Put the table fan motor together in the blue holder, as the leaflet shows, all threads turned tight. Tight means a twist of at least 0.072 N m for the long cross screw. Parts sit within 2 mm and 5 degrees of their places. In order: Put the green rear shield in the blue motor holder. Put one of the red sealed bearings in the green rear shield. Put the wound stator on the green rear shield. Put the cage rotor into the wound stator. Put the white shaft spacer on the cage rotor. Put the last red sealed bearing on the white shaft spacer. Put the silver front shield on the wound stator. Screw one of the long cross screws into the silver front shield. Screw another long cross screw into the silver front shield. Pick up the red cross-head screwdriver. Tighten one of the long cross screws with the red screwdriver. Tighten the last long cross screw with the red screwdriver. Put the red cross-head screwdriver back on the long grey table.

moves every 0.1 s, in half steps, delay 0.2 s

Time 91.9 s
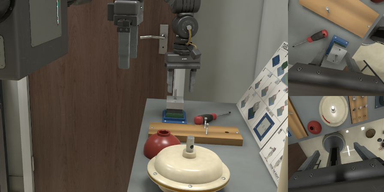C516 R491540451500600500490500401110e488457390 L533583547500600500405500468048e512489598

L544514399500402500500
L544518402499402498500
L541522408499406498500e526530404
L538526418499416498500
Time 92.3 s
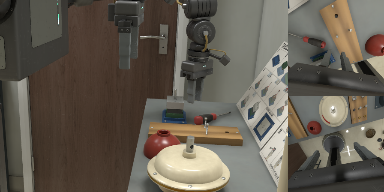C516 R491540450500600500490500401110e488457390 L543586526500600500448500415030e520495577

L528524439500444500500
L517522461500468500500
L507514483
L502508496
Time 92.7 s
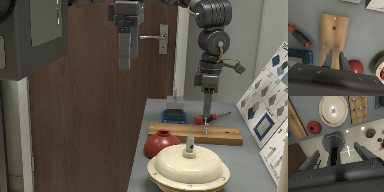C516 R491540450500600500490500401110e488457390 L549591513499600500489500401021e523500563

hold
L501502502
hold
hold
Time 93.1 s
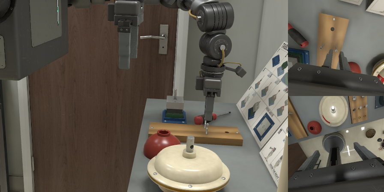C516 R491540451500600500490500401110e488457390 L549592512500600500490500401021e523501562

hold
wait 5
L499508498
L499518498
L499522498
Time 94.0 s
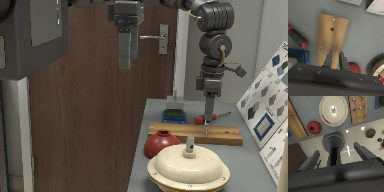C516 R491540450500600500490500401110e488457390 L549592512500600500490500401021e523501562

L500518500
L500512500
L500510500
hold
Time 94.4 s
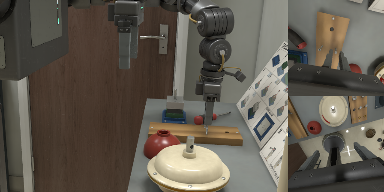C516 R491540450500600500490500401110e488457390 L549596512500600500490500401021e523504562

L500504500
hold
L498500501500500500479
hold
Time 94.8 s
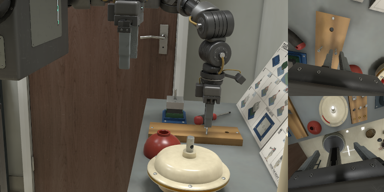C516 R491540450500600500490500401110e488457390 L549597512500600500490500401021e523505561

hold
L500500500
hold
hold
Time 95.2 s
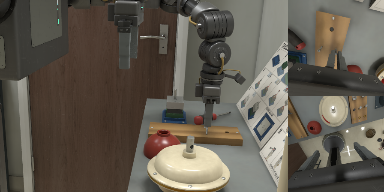C516 R491540450500600500490500401110e488457390 L549597512500600500490500401008e523505562

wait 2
L500482500
L500460500
L500426500e496438505
L496406508e491412508
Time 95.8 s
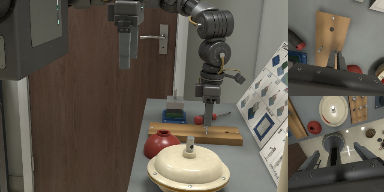C516 R491540450500600500490500401110e488457390 L549595512500600500490500401008e523503562

L483408536500496500500
L473424567500492500500e479432571
L467440589500490500500e471440588
L464446596500488500500e466448592
